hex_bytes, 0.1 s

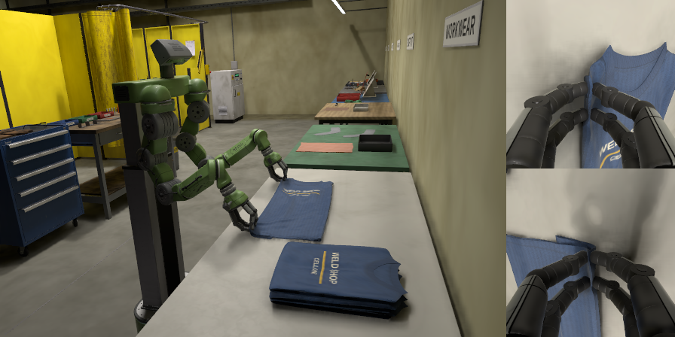R -40 613 1332, 48 87 -14, -83 50 24, 0, tips 18 -8 147, 18 7 146, -18 8 147, -18 -7 147. L 128 613 1907, 48 87 -14, 83 -50 -25, 0, tips 18 7 146, 18 -9 146, -18 -10 146, -18 6 147. Base. Camera 1448, -1 28 96, 100 5 0

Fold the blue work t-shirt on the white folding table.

800800800800800800CA280176781E8008BD8318008C1830800733830800800800800800800C8B80089581E80074B82A80074D82B8008C982B800800800
